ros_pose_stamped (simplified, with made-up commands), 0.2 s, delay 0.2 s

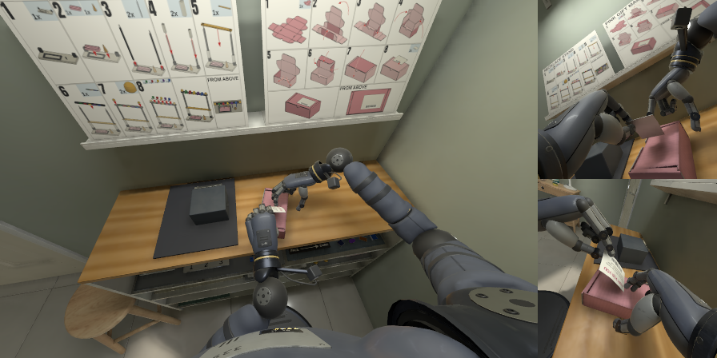R 456 -128 897, -26 23 -94, 38 92 12, 65, tips 15 8 124, 24 85 125, 3 91 127, -10 40 66, -21 39 59. L 407 -51 955, 82 -11 -56, -57 -8 -82, 0, tips 15 -38 124, 17 -51 125, 7 -43 68, -10 -41 61, -21 -40 55. Base. Head -9 49. Camera 129 -12 1421, 65 -10 -75, -15 -99 0
right_pose: {position: {x: 0.4558, y: -0.1279, z: 0.8972}, orientation: {x: -0.182, y: -0.968, z: -0.090, w: 0.150}}
right_gripper: {position: 0.0647}
right_thumb: {thumb_x: 0.0153, thumb_y: 0.0084, thumb_z: 0.1241}
right_index: {index_x: 0.0235, index_y: 0.0855, index_z: 0.1251}
right_middle: {middle_x: 0.0035, middle_y: 0.0906, middle_z: 0.1271}
right_ring: {ring_x: -0.0097, ring_y: 0.0400, ring_z: 0.0663}
right_little: {little_x: -0.0213, little_y: 0.0388, little_z: 0.0594}
left_pose: {position: {x: 0.4068, y: -0.0515, z: 0.9550}, orientation: {x: -0.633, y: 0.617, z: -0.375, w: 0.280}}
left_gripper: {position: 0.0000}
left_thumb: {thumb_x: 0.0154, thumb_y: -0.0378, thumb_z: 0.1237}
left_index: {index_x: 0.0168, index_y: -0.0508, index_z: 0.1247}
left_middle: {middle_x: 0.0067, middle_y: -0.0435, middle_z: 0.0685}
left_ring: {ring_x: -0.0103, ring_y: -0.0410, ring_z: 0.0611}
left_little: {little_x: -0.0215, little_y: -0.0405, little_z: 0.0552}
base: {forward: 0.0000, left: 0.0000, turn_left: 0.000}
head: {pan: -0.152, tilt: 0.852}

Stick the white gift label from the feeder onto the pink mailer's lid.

right_pose: {position: {x: 0.4387, y: -0.1566, z: 0.9051}, orientation: {x: -0.225, y: -0.973, z: -0.019, w: 0.037}}
right_gripper: {position: 0.0629}
right_thumb: {thumb_x: 0.0154, thumb_y: 0.0084, thumb_z: 0.1241}
right_index: {index_x: 0.0235, index_y: 0.0854, index_z: 0.1251}
right_middle: {middle_x: 0.0065, middle_y: 0.0866, middle_z: 0.1251}
right_ring: {ring_x: -0.0097, ring_y: 0.0400, ring_z: 0.0664}
right_little: {little_x: -0.0212, little_y: 0.0388, little_z: 0.0594}
left_pose: {position: {x: 0.4233, y: -0.0505, z: 0.9516}, orientation: {x: -0.600, y: 0.644, z: -0.409, w: 0.242}}
left_thumb: {thumb_x: 0.0155, thumb_y: -0.0404, thumb_z: 0.1229}
left_index: {index_x: 0.0168, index_y: -0.0480, index_z: 0.1236}
left_middle: {middle_x: 0.0066, middle_y: -0.0435, middle_z: 0.0690}
left_ring: {ring_x: -0.0100, ring_y: -0.0409, ring_z: 0.0612}
left_little: {little_x: -0.0211, little_y: -0.0405, little_z: 0.0552}
base: {forward: 0.0001, left: 0.0000, turn_left: 0.000}
head: {pan: -0.150, tilt: 0.850}
